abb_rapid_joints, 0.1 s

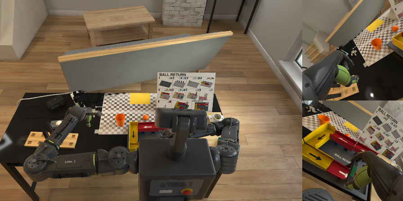R joints 66 29 -97 135 25 -93 106, 333 -21 111, -3 16 -99, 100 3 -2, 71, tips 15 4 125, 24 90 125, 6 90 125, -10 43 56, -22 42 51. L joints 103 97 -102 121 72 -58 28, 403 423 226, 1 0 -100, -100 0 -1, 19, tips 15 -23 124, 15 -70 125, 7 -43 74, -10 -40 66, -22 -39 59. Torso joints 384. Base. Camera -424 151 1247, 70 -6 -71, -4 -100 5
T_ROB_R: MoveAbsJ [65.9,29.3,-96.7,135.2,25.3,-93.3,106.1], vmax, fine, tool0;
T_ROB_R: g_MoveTo 70.9;
T_ROB_R: Set_thumb [15.1,4.0,124.6];
T_ROB_R: Set_index [24.3,89.6,125.4];
T_ROB_R: Set_middle [6.1,90.2,125.0];
T_ROB_R: Set_ring [-10.0,43.4,55.7];
T_ROB_R: Set_little [-22.0,42.1,50.6];
T_ROB_L: MoveAbsJ [102.9,97.4,-101.7,121.0,72.5,-58.0,28.4], vmax, fine, tool0;
T_ROB_L: g_MoveTo 18.9;
T_ROB_L: Set_thumb [14.6,-23.0,124.3];
T_ROB_L: Set_index [15.2,-70.4,125.1];
T_ROB_L: Set_middle [6.7,-43.4,74.2];
T_ROB_L: Set_ring [-10.1,-40.1,66.0];
T_ROB_L: Set_little [-21.8,-39.1,59.4];
Set_torso [383.5];
Set_base [0.0,0.0,0.0];

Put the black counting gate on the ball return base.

T_ROB_R: MoveAbsJ [65.7,29.5,-97.0,135.3,24.8,-93.2,106.2], vmax, fine, tool0;
T_ROB_R: g_MoveTo 56.3;
T_ROB_R: Set_thumb [15.8,18.2,124.3];
T_ROB_R: Set_index [23.3,84.1,125.5];
T_ROB_R: Set_middle [6.1,83.1,124.3];
T_ROB_R: Set_ring [-10.1,43.6,55.6];
T_ROB_R: Set_little [-21.7,42.1,50.5];
T_ROB_L: Set_thumb [14.7,-23.0,123.7];
T_ROB_L: Set_index [15.3,-70.6,125.8];
T_ROB_L: Set_middle [6.6,-43.4,74.3];
T_ROB_L: Set_ring [-10.2,-40.1,65.9];
T_ROB_L: Set_little [-21.5,-39.0,59.5];
